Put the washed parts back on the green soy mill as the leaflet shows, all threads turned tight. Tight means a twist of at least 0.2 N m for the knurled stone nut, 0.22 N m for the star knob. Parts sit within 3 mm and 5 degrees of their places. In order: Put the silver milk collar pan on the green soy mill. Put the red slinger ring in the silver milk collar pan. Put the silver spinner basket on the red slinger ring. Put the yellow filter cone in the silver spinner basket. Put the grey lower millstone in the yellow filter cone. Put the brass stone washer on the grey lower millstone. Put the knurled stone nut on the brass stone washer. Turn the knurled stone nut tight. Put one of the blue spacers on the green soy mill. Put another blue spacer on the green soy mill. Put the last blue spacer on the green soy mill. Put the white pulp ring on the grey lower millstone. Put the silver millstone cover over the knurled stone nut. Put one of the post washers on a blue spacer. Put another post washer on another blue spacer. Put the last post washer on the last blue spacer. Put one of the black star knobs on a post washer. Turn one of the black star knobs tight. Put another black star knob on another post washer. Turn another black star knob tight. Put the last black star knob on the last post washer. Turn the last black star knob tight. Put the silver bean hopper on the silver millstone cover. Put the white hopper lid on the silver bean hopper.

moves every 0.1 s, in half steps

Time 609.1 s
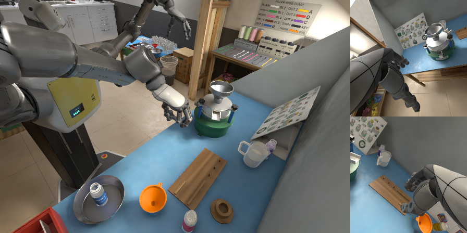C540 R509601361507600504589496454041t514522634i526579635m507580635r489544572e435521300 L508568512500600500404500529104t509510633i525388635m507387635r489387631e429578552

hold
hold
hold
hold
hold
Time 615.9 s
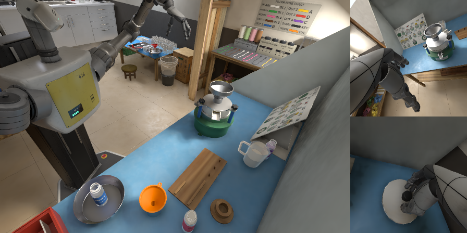C540 R427664167500600500524500403042t514522634i526579635m507580635r489544572e371569251 L508568511500600500404500529104t509510633i525388635m507387635r489387631e429578552

hold
Rt500503500i500498500m500498500
Rt501506500i500495500m500495500
Ri500495500m500495500
Rt501505500i500495500m500495500
Rt501504500i500495500m500495500
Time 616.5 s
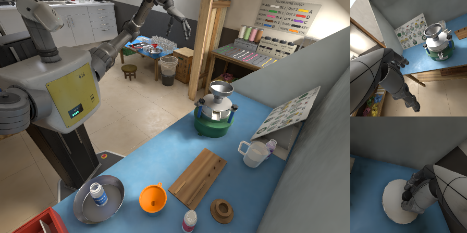C540 R427664167500600500524500403029t515529634i526573636m507574635r489544572e371569251 L508568511500600500404500529104t509510633i525388635m507387635r489387631e429577552

Rt501504500i500495500m500495500
Rt501504500i500495500m500495500
Rt501504500i500494500m500495500
Rt500501500i500499500m500499500
Rt501509498i499496499m500496498r500500498
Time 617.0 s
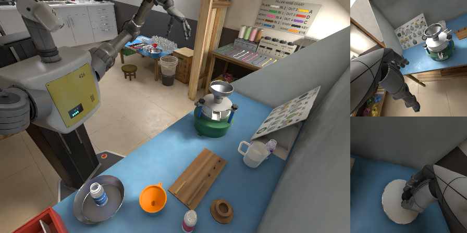C540 R427664167500600500524500403023t515530635i526569636m507569636r489544572e371569251 L508568511500600500404500529104t509510633i525388635m507387635r489387631e429577552

Rt502517494i498493497m500493496r500500497
Rt502522492i498490496m500490495r500500497
Rt502521493r500500497
R498494502t502521494i499489497r500500497
R498490502t502521494m499490497r500500497
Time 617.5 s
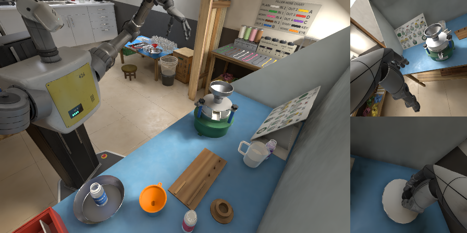C540 R427664167500600500524500403020t516533634i526568635m507568635r489544567e370569251 L508568511500600500404500529104t509510633i525388635m507387635r489387631e429577552

R498482502t502521493r500500497
R500474502t502521493r500501497
R500466502t502520493m500489495r500501497
R498460502t502520493r500501497
R498462500t502520493
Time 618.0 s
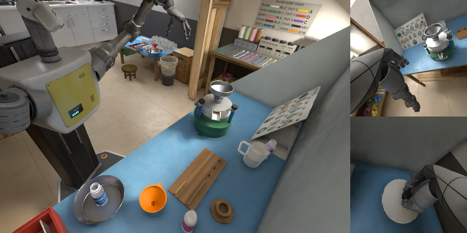C540 R427656167500600500524500403019t516532634i526568635m507568635r489545562e367567252 L508568511500600500404500529104t509510633i525388635m507387635r489387631e429577552

R500468500t502521494m499490496r500501498
R498480502t502521493
Rt502521493r500501499
Rt502521493
Rt502521493
R500494502t502521493
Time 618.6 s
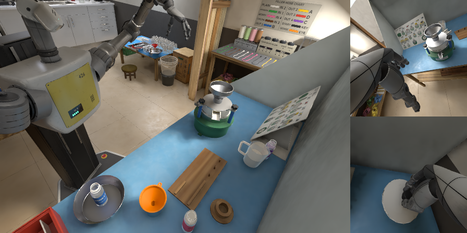C540 R427653167500600500524500403019t516532634i526568635m507568635r489546560e366566252 L508568511500600500404500529104t509510633i525388635m507387635r489387631e429577552

R500472502t502521493
R500446502t502521493
R499422510t502521493
R502408518t502521493
R507408533t502521493
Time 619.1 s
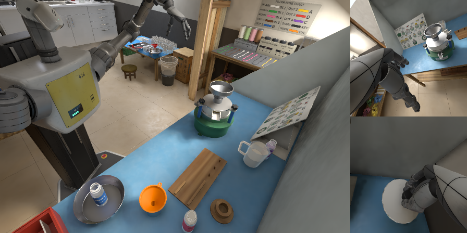C540 R428635170500600500524500403019t516532634i526568635m507568635r489546560e360563254 L508568511500600500404500529104t509510633i525388635m507387635r489387631e429577552

R511414545t502521493
R514424560t502521493
R517434570t502521493
R520442579t502521493
R523450585t502521493
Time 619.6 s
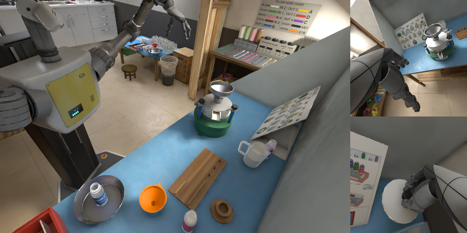C540 R433617187500600499524499403019t516532634i526568635m507568635r489546560e350560257 L508568511500600500404500529104t509510633i525388635m507387635r489387631e429577552

R523458587t502521493
R521466587t502521493
R518486574t502521493
R516506560t502521493
R510522537t502521493
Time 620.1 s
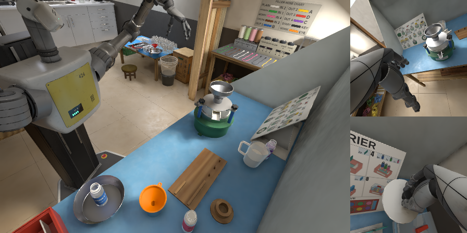C540 R439613207500600499524499403019t516532634i526568635m507568635r489546560e346560259 L508568511500600500404500529104t509510633i525388635m507387635r489387631e429577552

R502528516t502521493
R499518506t502521493
Rt502521493
Rt502521493
Rt502521493
Rt502521493 B500501500
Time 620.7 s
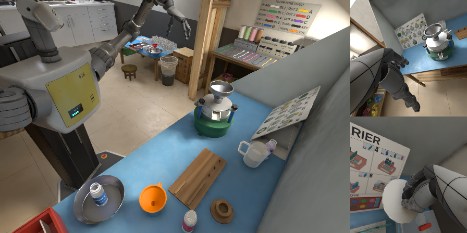C540 R439617208500600500524500403019t516532634i526568635m507568635r489546560e346560259 L508568511500600500404500529104t509510633i525388635m507387635r489387631e429577552

Rt502521493 B503507500
Rt502521493 B509519500
Rt502521493 B515532500
Rt502521493i497489496 B519543500
Rt502521493 B522550500
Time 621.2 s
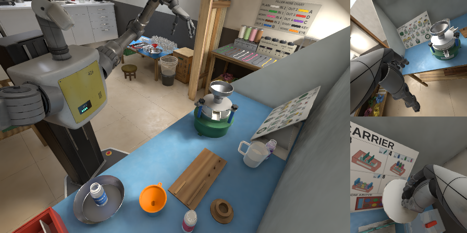C540 R448617218500600500524500403019t516532634i526568635m507568635r489546560e356560269 L517568521500600500404500529104t509510633i525388635m507387635r489387631e438578562

Rt502521493 B523553500
Rt502521493 B523552501
Rt502521493 B520547501
Rt502521493 B517538500
Rt502521493 B512526500
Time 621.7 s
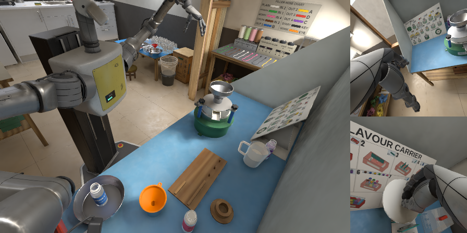C540 R468616241499600499524500403020t516532634i525568635m507568635r489546560e374560291 L536568544500600500404500529104t509510633i525388635m507387635r489387631e457578584

Rt502521493 B506513500
Rt501521493
Rt501521493
Rt501521493
Rt501521493
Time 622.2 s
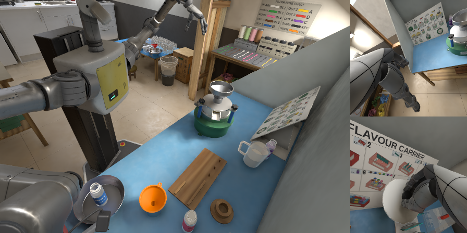C540 R469617242500600500524500403020t516532634i525568635m507568635r489546560e376560294 L537567545500600500404500529104t509510633i525388635m507387635r489387631e459577587

Rt501521493
Rt501521493
Rt501521493
Rt501521493i499489497
Rt501521493
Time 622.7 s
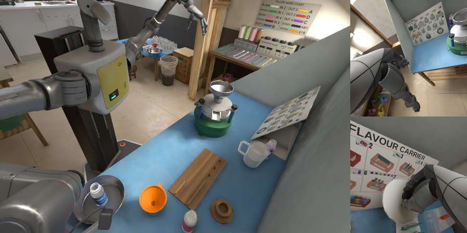C540 R469617243500600500524500403020t516532634i526568635m507568635r489546560e377560294 L538568546500600500404500529104t509510633i525388635m507387635r489387631e459577587

Rt501521493
R505496513500498500500t501521493
R513494530500496500500t501521493
R519490546500492500500t501521493
R526488557500490500500t501521493
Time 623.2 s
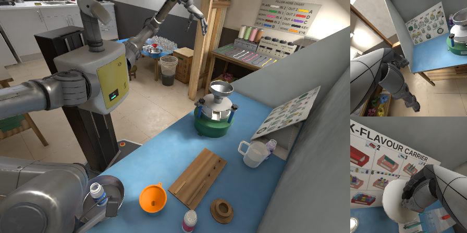C540 R472616248500600500528500404019t516532634i526568636m507568635r489546560e377560293 L538568546500600500404500529104t509510633i525388635m507387635r489387631e459577587

R533488570500488500500t501521493
R541486585500486500500t501521493
R545484591500486500500t501521493
R544482593502486500500t501521493
R544484595502484500500t501521493
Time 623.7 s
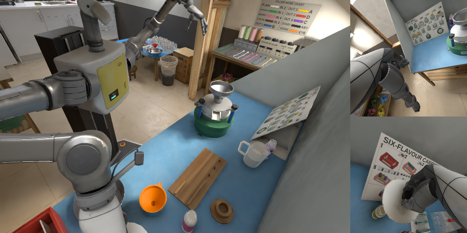C540 R484612270500600499539499408019t516532634i526568636m507568635r489546560e383559292 L538568546500600500404500529104t509510633i525388635m507387635r489387631e459577587

R544484595502484498500t501521493
R544484595502484498500t501521493
R546484595502484500500t501521493
R546484593500484500500t501521493e567484495
R544484593500484500500t501521493
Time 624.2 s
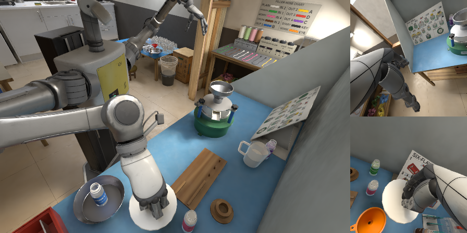C540 R497608296500600499553499415019t516532634i526568636m507568635r489546560e398556289 L538568546500600500404500529104t509510633i525388635m507387635r489387631e459577587

R544482593502484500500t501521493
R544484593502484500500t501521493
R544484593500484500500t501521493
R544484593500484500500t501521493e583478515
R544484593502484500500t501521493e582474521
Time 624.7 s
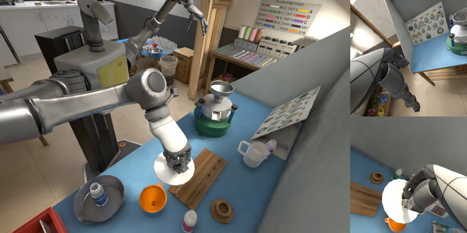C540 R510604322500600499565499424019t516532634i526568636m507568635r489546560e419551291 L538568546500600500404500529104t509510633i525388635m507387635r489387631e459578587

R544482593502484498500t501521493
R544482593502484498500t501521493
R545484591500484498500t501521493
R544484593500484500500t501521493
R542484593502484500500t500521493e582478545
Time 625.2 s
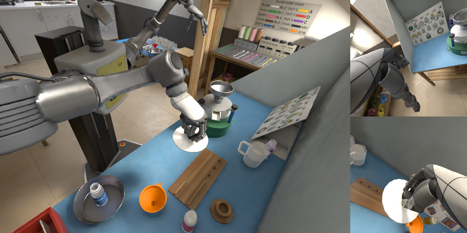C540 R523600348500600499575499434019t516532634i526568636m507568635r489546560e442546299 L538568546500600500404500529104t509510633i525388635m507387635r489387631e459578587

R545484591502484498500t500521493e575478548
R543484591500486498500t500521493
R543484591500484498500t500521493
R545482591502484498500t500521493
R545484591502484498500t500521493e566488563
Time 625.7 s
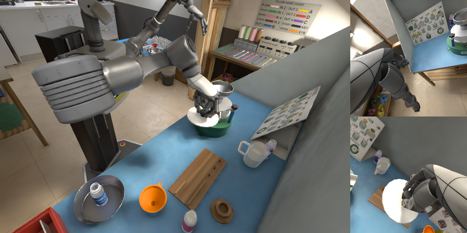C540 R537596373500600499584499446019t516532634i526568636m507568635r489546560e463541313 L538568546500600500404500529104t509510633i525388635m507387635r489387631e459578587

R542484593500484498500t500521493
R542482593500484498500t500521493i498489496
R545482591502484498500t500521493
R545484591502484498500t500521493
R543484591502484498500t500521493e548496576
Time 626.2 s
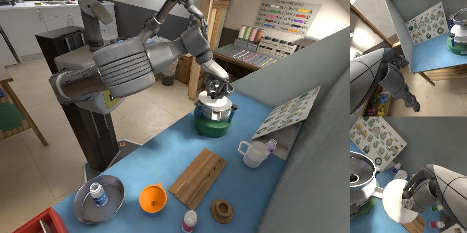C540 R550592399500600500591500459019t516532634i526567635m507568635r489546560e479540332 L538568546500600500404500529104t509510633i525388635m507387635r489387631e459578587

R543482591500484498500t500521493e544496579
R543482591500484498500t500521493e542502581
R545482591502484498500t500521493e538506580
R545484589502486496500t500521493e535508582
R538496576500486496500t500521493e531512572
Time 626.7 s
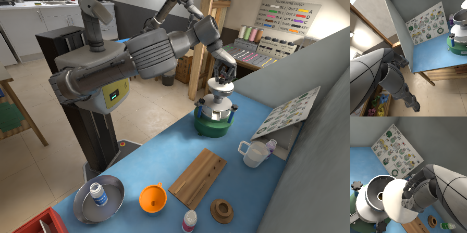C540 R563588425500600500596500473019t516532634i526567635m507568635r489546560e490539354 L538568546500600500404500529104t509510633i525388635m507387635r489387631e459577587

R530510560500488498500t500521493
R518520534502492498500t500521493
R505524511t500521493
R498518496t500521493
R496506496500500498500t500521493
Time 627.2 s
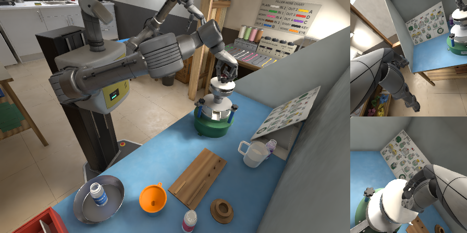C540 R568593434501600501598499479019t516532634i526567635m507568635r489546560e494543361 L538568546500600500404500529104t509510633i525388635m507387635r489387631e459577587

Rt500521493
Rt500521493
Rt500521493
Rt500521493
R496498496t500521493
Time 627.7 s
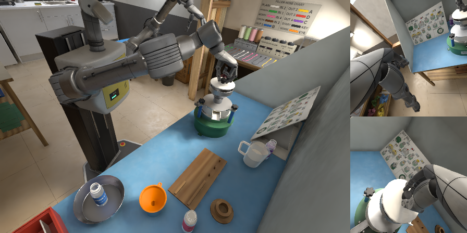C540 R568593434501600500598499479019t516532634i526567635m507568635r489546560e494543361 L538568546500600500404500529104t509510633i525388635m507387635r489387631e459577587

R497498494t500521493
Rt500521493
Rt500521493
Rt500521493
Rt500521493
Rt500521493
Rt500521493
R496500500t500521493
R496504500t500521493
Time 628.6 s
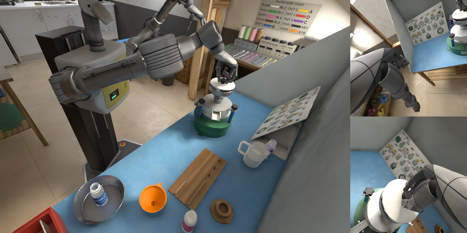C540 R568594433501600500598499479019t516532634i526567635m507568635r489546560e494544361 L538568546500600500404500529104t509510633i525388635m507387635r489387631e459577587

R498508500t500521493
R498508498t500521493
R496506498t500521493
R496504498t500521493
R498504498t500521493
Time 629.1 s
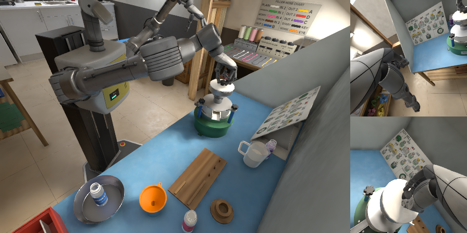C540 R568596433501600500598499479019t516532634i526567635m507568635r489546560e495545360 L538568546500600500404500529104t509510633i525388635m507387635r489387631e459577587

R498504500t500521493
R496504500t500521493
Rt500521493
Rt500521493
Rt500521493
Rt500521493
R498498498t500514496i498493498m500494498
Rt500503499i500498499m500499499
Rt500499500i500501500m500501500
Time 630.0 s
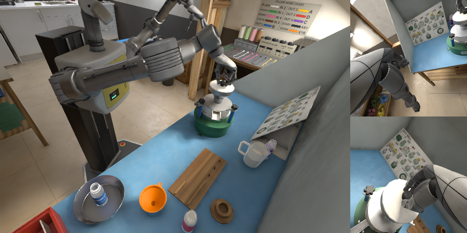C540 R568597433501600500598499479021t515532634i526568635m507569635r489546560e495546360 L538568546500600500404500529104t509510633i525388635m507387635r489387631e459577587

hold
Ri500501500m500501500
Rt500499500i500501500m500501500
Rt499497500i500504500m500504500
Rt499492500i500508500m500508500r500498504
Rt499494500m500507500r500499506
Ri499504500m500504500r500499507
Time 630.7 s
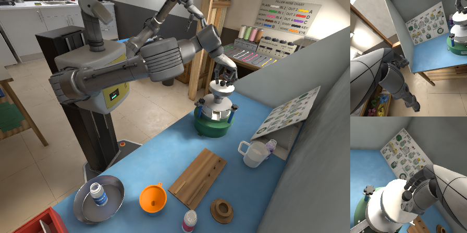C540 R568597433501600500598499479037t514524634i526577635m507577635r489545564e495546360 L538568546500600500404500529104t509510633i525388635m507387635r489387631e459577587

Rr500499506
Rr500499505
R496494498t500499500i500502500m500501500r500499503
R496484498t499495500i500505500m500505500
R496470500t499492500i500508500m500508500
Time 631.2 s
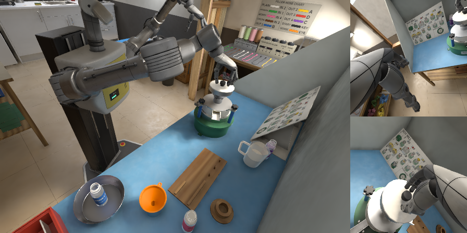C540 R568596433501600500598499479041t514522634i526580636m507580635r489544571e495545360 L538568546500600500404500529104t509510633i525388635m507387635r489387631e459577587

R498454500t498490500i500510500m500510500
R494440497t498489500i500511500m500511500e487470511
R483432494t498489500i500511500m500511500
R467434488t499491500i500509500m500509500
R446450480
